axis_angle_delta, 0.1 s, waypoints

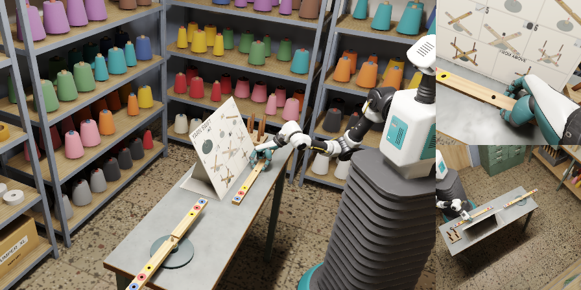R 464 -327 18, 24 28 -93, 75 -67 0, 26, tips 15 26 124, 23 67 125, 6 67 124, -10 41 58, -21 40 52. Base. Camera 1131 1032 1044, -28 -81 -52, -96 29 6

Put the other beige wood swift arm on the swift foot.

position: -0.1 0.3 4.2; rotation: -0.43 -0.90 -0.03 0.3; gripper: 1.1; thumb: 0.3 2.7 -0.9; index: -0.2 -1.3 -0.4; middle: -0.1 -1.3 -0.5; ring: 0.0 0.1 -0.2; little: 0.0 0.1 -0.1
base: 0.0 0.0 -0.1
